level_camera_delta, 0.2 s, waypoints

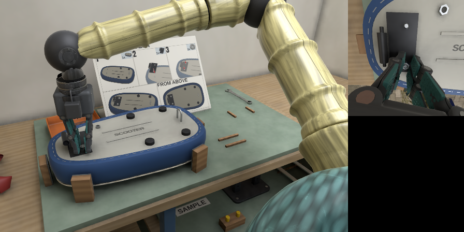R -230 387 579, -1 100 0, 98 1 19, 15. Camera 521, 0 47 88, 100 0 0

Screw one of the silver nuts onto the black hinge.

R500500500500500500485
